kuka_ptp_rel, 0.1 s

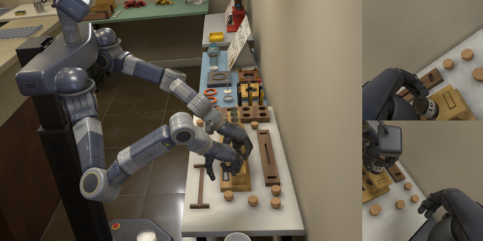R joints 64 62 -53 86 67 -85 -17, 535 -365 193, 0 0 -100, 92 39 0, 50, tips 15 14 124, 24 79 125, 6 80 125, -10 40 66, -21 39 59. L joints -23 73 -67 45 27 -77 68, 587 -174 119, 1 -1 -100, -100 -2 -1, 38, tips 15 -20 125, 24 -72 126, 7 -73 126, -10 -41 57, -22 -41 52. Torso joints 592. Base. Camera 553 -1297 929, -11 86 -50, 99 7 -11

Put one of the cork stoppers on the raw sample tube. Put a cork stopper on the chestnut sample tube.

R: PTP_REL {A1 -0.91, A2 -0.26, A3 -0.41, A4 -0.58, A5 -0.95, A6 0.81, A7 0.42}
L: PTP_REL {A1 0.48, A2 1.30, A3 0.94, A4 1.14, A5 0.67, A6 -1.56, A7 -1.56}
L: GRIP(50.2)
L: SET_ring({ring_x 0.0, ring_y -0.3, ring_z 1.3})
L: SET_little({little_x 0.4, little_y 0.4, little_z 1.6})
